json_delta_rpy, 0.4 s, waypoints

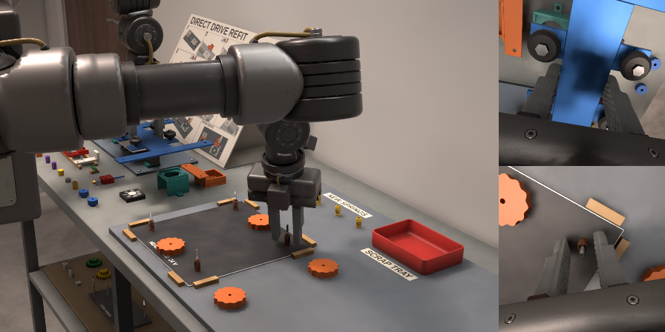R 535 -79 899, 13 15 -98, 75 -66 0, 26. L 402 274 975, 0 -1 -100, -99 -13 0, 44. Camera 15 -1104 1456, 38 86 -36, 91 -41 -1

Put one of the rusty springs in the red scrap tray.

{"right": {"position": {"x": 0.7, "y": -0.7, "z": -5.5}, "rotation": {"roll": 0.1, "pitch": 0.0, "yaw": 0.0}}, "left": {"position": {"x": 0.0, "y": 2.1, "z": 0.7}, "rotation": {"roll": 0.2, "pitch": 0.0, "yaw": 0.0}, "grip": 0.31}}
